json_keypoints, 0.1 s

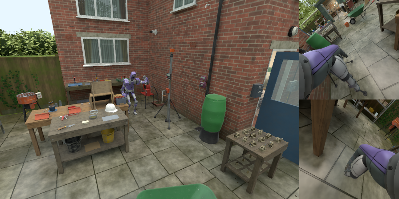R 156 -326 445, 0 9 -100, 1 -100 -9, 11, tips 15 29 124, 15 65 126, 7 45 63, -10 43 55. L 499 253 1098, 0 0 -100, -100 0 0, 72, tips 15 12 123, 15 -106 124, 6 -44 74, -10 -40 66. Base. Camera 4119 -1524 2097, -83 44 -34, 46 89 1
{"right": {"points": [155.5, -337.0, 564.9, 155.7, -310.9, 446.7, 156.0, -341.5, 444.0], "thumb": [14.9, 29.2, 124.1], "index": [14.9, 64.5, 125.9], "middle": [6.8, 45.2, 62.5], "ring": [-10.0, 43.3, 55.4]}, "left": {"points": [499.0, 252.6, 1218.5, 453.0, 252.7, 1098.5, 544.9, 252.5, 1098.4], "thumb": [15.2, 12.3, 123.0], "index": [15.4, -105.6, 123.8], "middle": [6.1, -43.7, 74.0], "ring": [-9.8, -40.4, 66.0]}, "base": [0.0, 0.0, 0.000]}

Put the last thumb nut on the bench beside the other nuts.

{"right": {"points": [155.9, -337.0, 565.4, 156.0, -316.2, 446.8, 156.2, -336.2, 445.0], "thumb": [15.8, 39.9, 121.4], "index": [16.1, 53.6, 123.1], "middle": [6.8, 45.4, 62.7], "ring": [-9.9, 42.5, 55.9]}, "left": {"points": [498.9, 253.4, 1218.6, 452.9, 253.3, 1098.6, 544.8, 253.2, 1098.6], "thumb": [15.1, 12.0, 123.1], "index": [15.7, -105.7, 124.2], "middle": [6.1, -43.7, 73.9], "ring": [-9.8, -40.4, 65.9]}, "base": [-54.8, -0.1, 0.000]}
